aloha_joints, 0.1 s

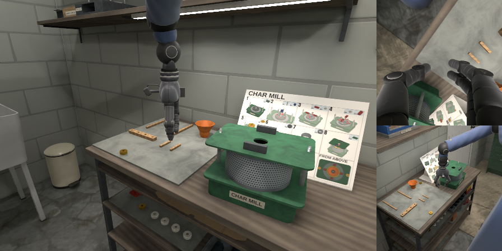R joints 110 35 -121 106 -67 10 110, 754 -198 158, 1 0 -100, 65 76 1, 40, tips 0 -32 176, 15 30 178, -15 31 178. Torso joints 739. Base. Camera 351 -758 433, 61 71 -35, 76 -65 1
[1.926, 0.609, -2.111, 1.857, -1.175, 0.167, 1.912, 0.26, 0.000, -0.032, 0.176, 0.015, 0.030, 0.178, -0.015, 0.031, 0.178, 0.739, 0.000, 0.000, 0.000]

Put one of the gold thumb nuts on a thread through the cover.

[1.906, 0.584, -2.103, 1.876, -1.160, 0.152, 1.910, 0.27, 0.000, -0.032, 0.176, 0.015, 0.031, 0.178, -0.015, 0.031, 0.178, 0.739, 0.000, 0.000, 0.000]
